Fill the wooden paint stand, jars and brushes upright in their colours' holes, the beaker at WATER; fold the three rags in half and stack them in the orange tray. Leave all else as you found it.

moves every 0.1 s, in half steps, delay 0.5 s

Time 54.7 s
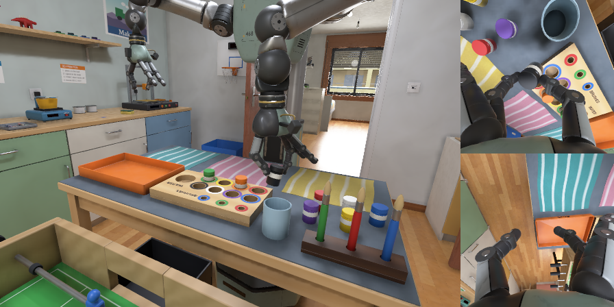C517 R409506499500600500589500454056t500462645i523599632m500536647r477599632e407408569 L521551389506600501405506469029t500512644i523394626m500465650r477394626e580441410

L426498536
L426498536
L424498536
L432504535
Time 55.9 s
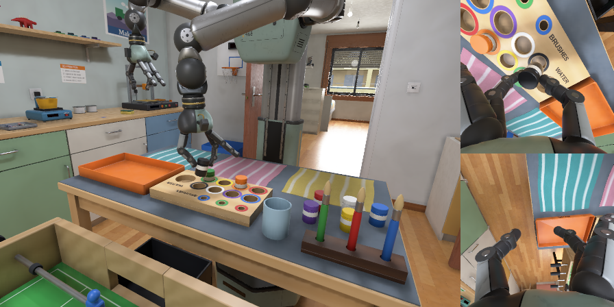C517 R409506499500600500589500454056t500462645i523599632m500536647r477599632e407408569 L476556410506600501405506469029t500512644i523394626m500465650r477394626e537448425

hold
hold
hold
L504498501
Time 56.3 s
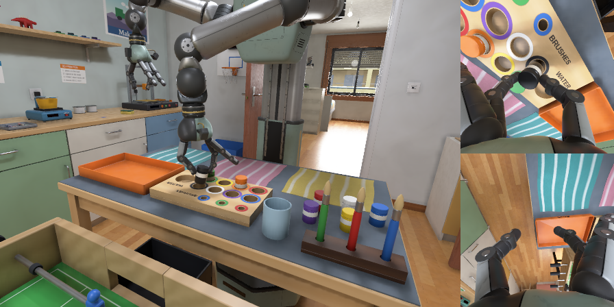C517 R409506499500600500589500454056t500462645i523599632m500536647r477599632e407408569 L476560410505600501405505469029t500512644i523394626m500465650r477394626e536452427

L506498501
L508498500
hold
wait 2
L502498502
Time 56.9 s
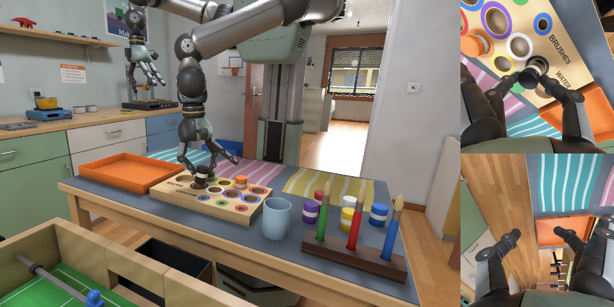C517 R409506499500600500589500454056t500462645i523599632m500536647r477599632e407408569 L476560410505600501405505469029t500512644i523394626m500465650r477394626e536452427

Le495522507
Le500534508
Le502536510
Le500532510
Le500532510
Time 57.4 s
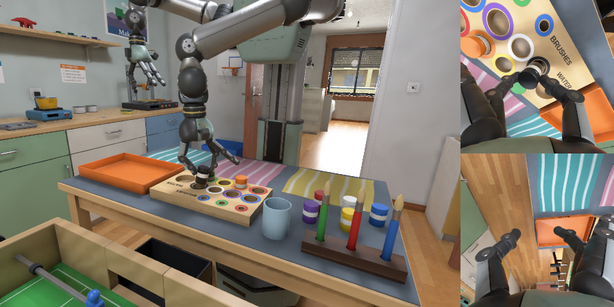C517 R409506499500600500589500454056t500462645i523599632m500536647r477599632e407408569 L477560410505600501405505469029t500512644i523394626m500465650r477394626e536452427

Le498530511
Le497528513
L505498503e495528513
L505500503500500498500e493526518
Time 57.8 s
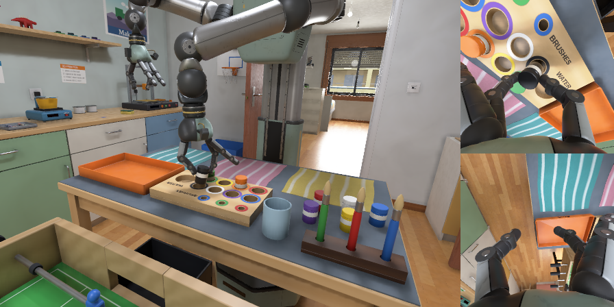C517 R409506499500600500589500454056t500462645i523599632m500536647r477599632e407408569 L477560410505600501405505469029t500512644i523394626m500465650r477394626e538457427

Le493524518
Le497522515
Le497520515
Le497524517
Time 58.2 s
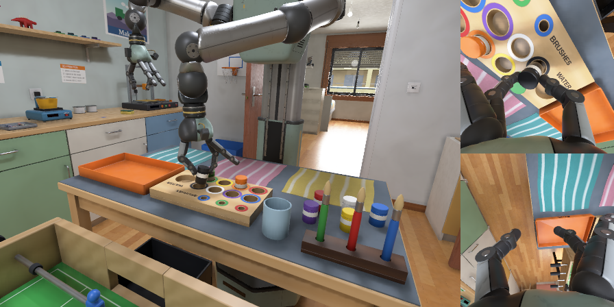C517 R409506499500600500589500454056t500462645i523599632m500536647r477599632e407408569 L477560410505600501405505469029t500512644i523394626m500465650r477394626e539463429

L505500503502500500500
L502498502502500498500
L498498500501500494500
L493498497500500492500
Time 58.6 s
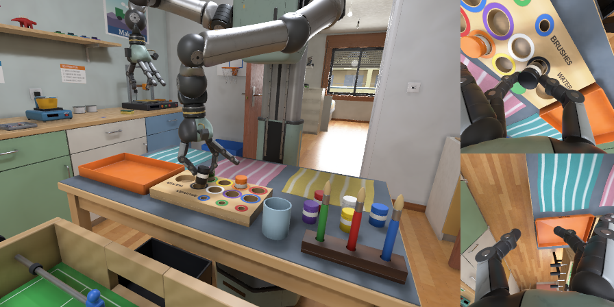C517 R409506499500600500589500454056t500462645i523599632m500536647r477599632e407408569 L477560410506600501405506468029t500512644i523394626m500465650r477394626e539468431

L481490479497498495500e434462536
L490496490500500490500e437464540
L499510513505504485500e461484531
L504510518507502482500e493514516
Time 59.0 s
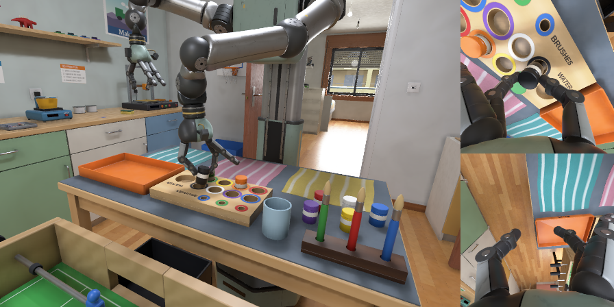C517 R409506499500600500589500454056t500462645i523599632m500536647r477599632e407408569 L477561410507600502405507468029t500512644i523394626m500465650r477394626e538471433

L508502509507498484500e502520510
L507500503505498487500e496510511
L503500504502500491500
L501498504501500494500
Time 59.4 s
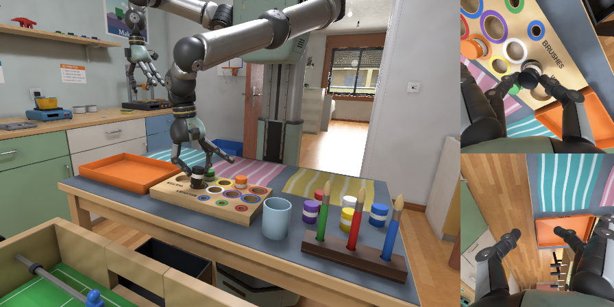C517 R409506499500600500589500454056t500462645i523599632m500536647r477599632e407408569 L473560407513599502406513468029t500512644i523394626m500465650r477394626e526464440

Le501512506
hold
hold
hold
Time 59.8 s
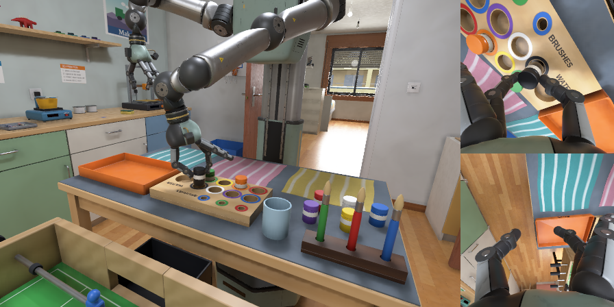C517 R409506499500600500589500454056t500462645i523599632m500536647r477599632e407408569 L474562409524597507408525470029t500512644i523394626m500465650r477394626e525466443

hold
hold
hold
L505496505
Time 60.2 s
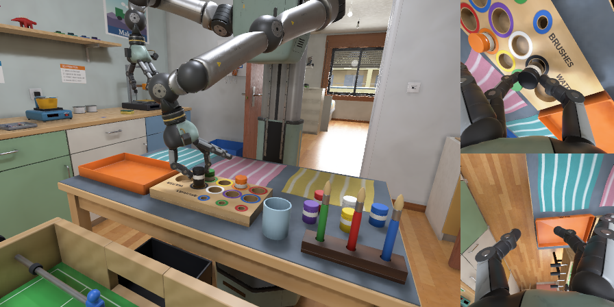C517 R409506499500600500589500454056t500462645i523599632m500536647r477599632e407408569 L473562409527596508409528470029t500512644i523394626m500465650r477394626e524467444

hold
hold
hold
L506496501e506512501
L506498501e509518502
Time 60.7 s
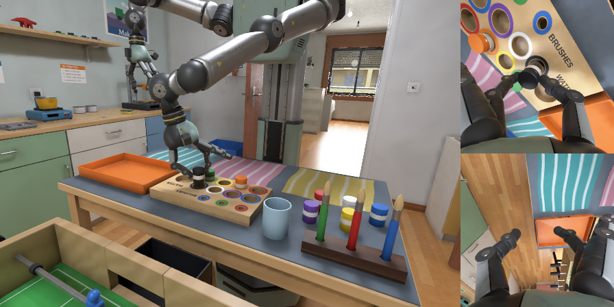C517 R409506499500600500589500454056t500462645i523599632m500536647r477599632e407408569 L473562409527596507409528470029t500512644i523394626m500465650r477394626e524467444

Le509518502
L506498501
Le505512503
hold
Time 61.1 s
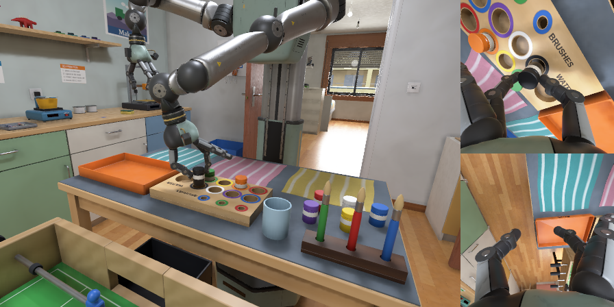C517 R409506499500600500589500454056t500462645i523599632m500536647r477599632e407408569 L473562409527596507409528470029t500512644i523394626m500465650r477394626e524467444

hold
hold
R502502502 L506500501
R502510502e501508494 L506508501e498510500
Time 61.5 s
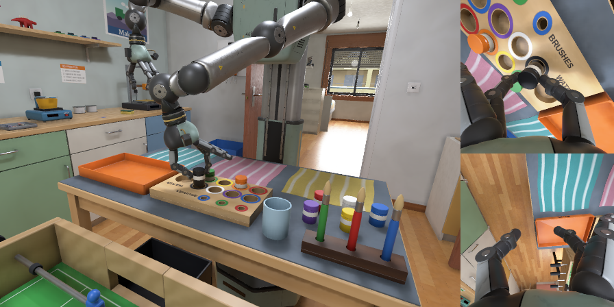C517 R409506499500600500589500454056t500462645i523599632m500536647r477599632e407408569 L473562409527596507409528470029t500512644i523394626m500465650r477394626e526470444

R504514501e501514494 L505512503e500516500
R504508499 L505508503
hold
hold
